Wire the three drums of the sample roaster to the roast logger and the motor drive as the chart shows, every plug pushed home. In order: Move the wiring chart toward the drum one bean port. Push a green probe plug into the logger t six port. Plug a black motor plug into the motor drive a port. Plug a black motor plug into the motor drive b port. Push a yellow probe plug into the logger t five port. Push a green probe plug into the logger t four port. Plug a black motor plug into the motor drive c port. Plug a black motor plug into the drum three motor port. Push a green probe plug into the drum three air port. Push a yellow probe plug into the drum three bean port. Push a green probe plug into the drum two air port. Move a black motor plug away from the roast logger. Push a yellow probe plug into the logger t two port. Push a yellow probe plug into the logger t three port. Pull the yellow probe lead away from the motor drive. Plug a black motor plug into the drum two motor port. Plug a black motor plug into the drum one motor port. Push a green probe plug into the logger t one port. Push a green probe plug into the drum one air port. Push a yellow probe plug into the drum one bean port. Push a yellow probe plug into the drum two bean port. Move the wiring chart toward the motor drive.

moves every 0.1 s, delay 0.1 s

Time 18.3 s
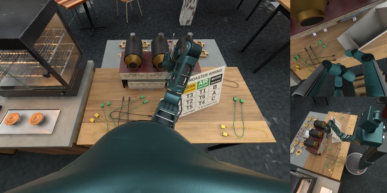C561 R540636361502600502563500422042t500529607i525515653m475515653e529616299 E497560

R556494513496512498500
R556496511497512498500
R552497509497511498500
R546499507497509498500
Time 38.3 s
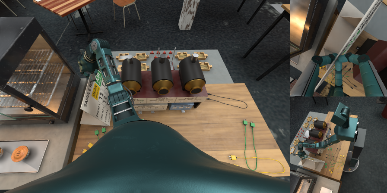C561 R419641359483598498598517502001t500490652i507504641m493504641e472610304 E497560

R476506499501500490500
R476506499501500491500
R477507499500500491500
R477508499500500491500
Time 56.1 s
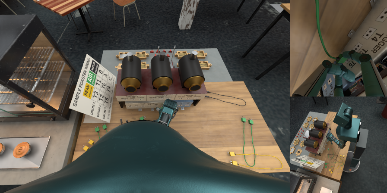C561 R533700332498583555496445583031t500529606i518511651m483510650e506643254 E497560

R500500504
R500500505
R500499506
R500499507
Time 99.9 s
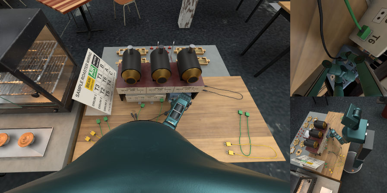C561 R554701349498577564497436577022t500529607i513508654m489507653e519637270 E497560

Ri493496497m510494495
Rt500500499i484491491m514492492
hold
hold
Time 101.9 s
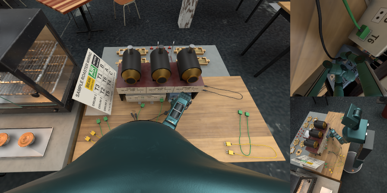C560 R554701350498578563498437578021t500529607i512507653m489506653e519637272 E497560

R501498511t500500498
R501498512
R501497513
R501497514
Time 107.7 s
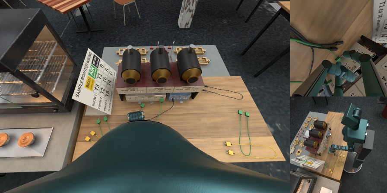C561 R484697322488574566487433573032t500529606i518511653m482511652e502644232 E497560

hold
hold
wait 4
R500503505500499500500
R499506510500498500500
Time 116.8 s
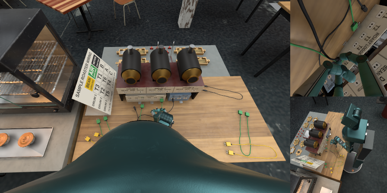C560 R522695329490566575491425565020t500529604i510506649m488507650e498644238 E497560

hold
hold
hold
hold
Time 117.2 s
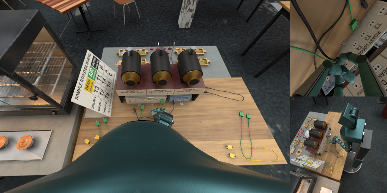C561 R522696328490566574491425565020t500529604i510506649m488507650e498644236 E497560

hold
hold
hold
hold
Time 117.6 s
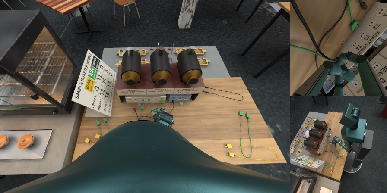C561 R522696328490566575491425565020t500529604i510506649m488507650e498644237 E497560

hold
hold
R507499500
R515500503499501500500
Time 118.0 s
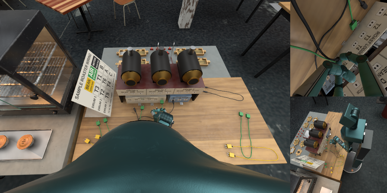C561 R523695329490566575491425565020t500529604i510506649m488507650e498644238 E497560

R525500505498502500500
R533499506497503500500
R539499505497503499500
R542499506497503499500
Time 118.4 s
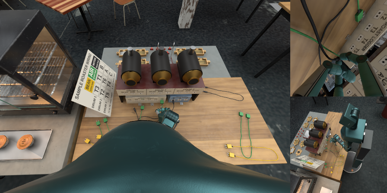C561 R534695330493568573493427567020t500529605i510506649m488507650e502644245 E497560

R543500506497503500500
R543500507497503500500
R541501508497503499500
R538503509497503499500
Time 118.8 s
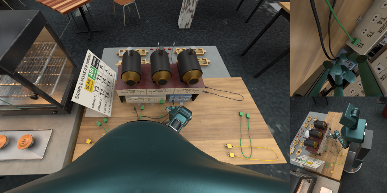C561 R552695333496571571496429570020t500529604i510506649m488507650e512642255 E497560

R532506510497503500500
R525508510497502500500
R515508510
R507506509498501499500
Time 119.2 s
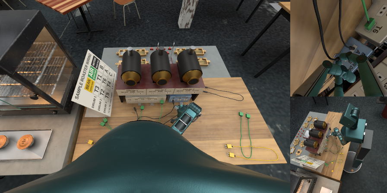C561 R565699337498573568498432573020t500529605i510506649m488507650e520639263 E497560

R502503507
R501501505
R500500503
hold
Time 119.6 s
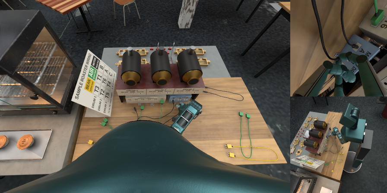C561 R566700340499574567498433574020t500529604i510506649m488507650e522638265 E497560

hold
hold
hold
hold
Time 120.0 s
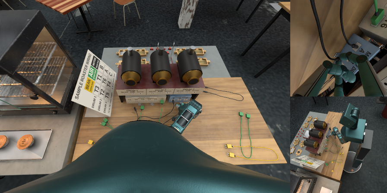C561 R566700340499574567498433574020t500529604i510506649m488507650e522638265 E497560

hold
hold
hold
R500500505
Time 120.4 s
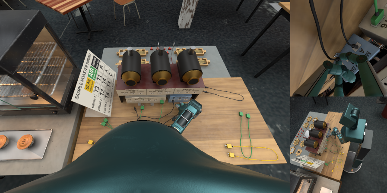C561 R566700340499574567498433574020t500529605i510506649m488507650e522638265 E497560

R500500509
R500500511
R500500510
R500500508
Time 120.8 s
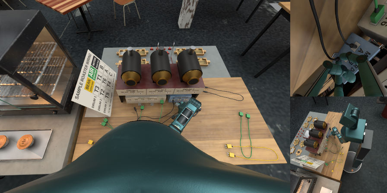C561 R565700344499574567498433574020t500529604i510506649m488507650e523637268 E497560

R500500505
R500499503
R500499503
R500500503
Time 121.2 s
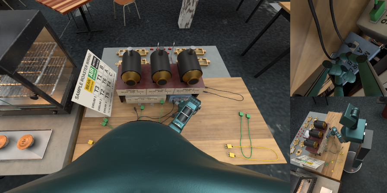C561 R565700345499574567498433574020t500529605i510506649m488507650e524636270 E497560

hold
R500500502
R500500502
hold
R500500502
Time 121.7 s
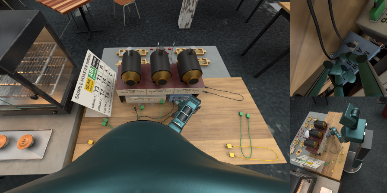C561 R566700346499574567498433574020t500529604i510506649m488507650e524636270 E497560

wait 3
R500500502
R500500503
R500500504
hold
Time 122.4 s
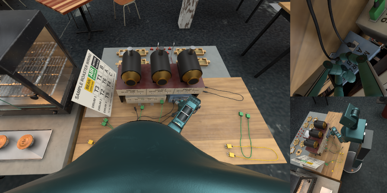C561 R566700347499574567498433574020t500529605i510506649m488507650e524636271 E497560

R500500504
hold
R500500505
hold
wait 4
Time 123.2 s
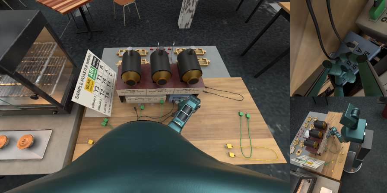C560 R566700347499574567498433574020t500529605i510506649m488507650e524636272 E497560

hold
hold
hold
Rt500499499i508504499m492504499
Rt500499500
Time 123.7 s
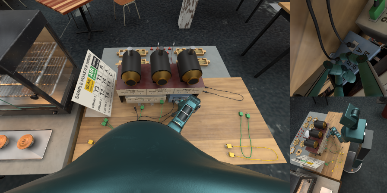C560 R566700347499574567498433574021t500529604i511507648m488507649e524636272 E497560

Ri508504499m492504499
Rt500500501i508505500m494503501
Rt500501501i502501503m499500502
Rt500501502i498499503m502499503
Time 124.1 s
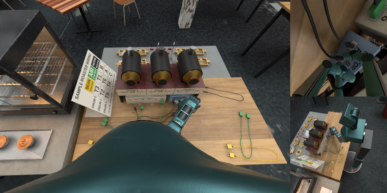C561 R566700347499574567498433574034t500529605i520512648m480512649e524635271 E497560

Ri495497502
Ri498499503m502499502
Ri499500502m502499501
hold
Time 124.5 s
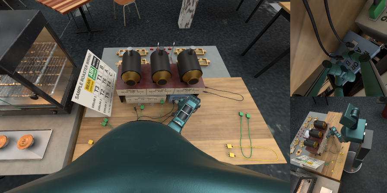C561 R566700347499574567498433574030t500530606i518510652m482510652e524635271 E497560

hold
R500502498
R500504495
R500504495500499500500
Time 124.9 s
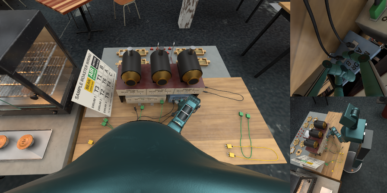C561 R566700347499574567498433574029t500530607i517510652m483510652e524636271 E497560

R501503497
hold
R500500499
hold
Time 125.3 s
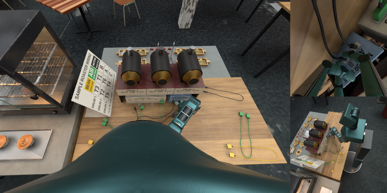C561 R566701346498574567497433574030t500530606i517510652m483510652e524636270 E497560

hold
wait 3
Ri493496500m506496500
hold
Ri493496500
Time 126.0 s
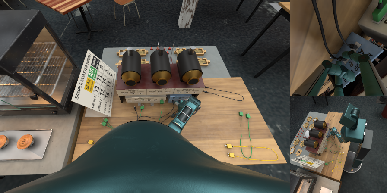C561 R566701346498574567497433574026t500530606i515509653m486508652e524636270 E497560

Ri491495499m503498500
Ri490494498m505497499
Ri488493496m508496498
Ri488493494m510494497
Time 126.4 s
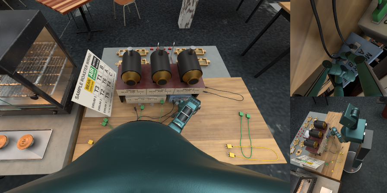C561 R566701346498574567497433574023t500530606i512507655m487508654e524636270 E497560

Ri489494493m513493494
Ri492495494m514492492
Ri494496495
hold
